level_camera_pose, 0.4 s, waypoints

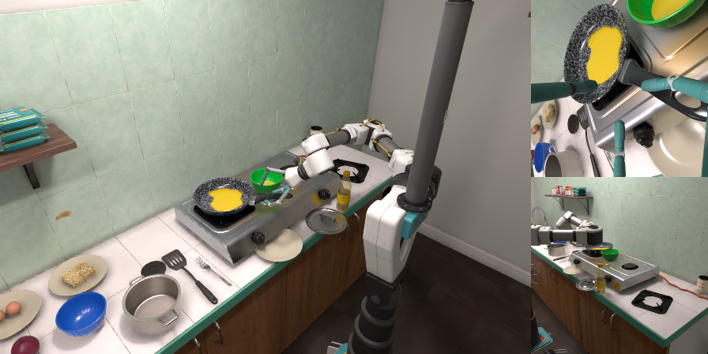R -7 822 1172, -67 67 33, 60 74 -29, 64, tips 0 -38 189, 33 19 189, -33 19 189. Base. Camera 1040, -1 54 84, 100 1 0
R498706543433567533560574471064t500500500i500500500m500500500 B500500500

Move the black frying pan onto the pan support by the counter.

R493713548431567527563574476064
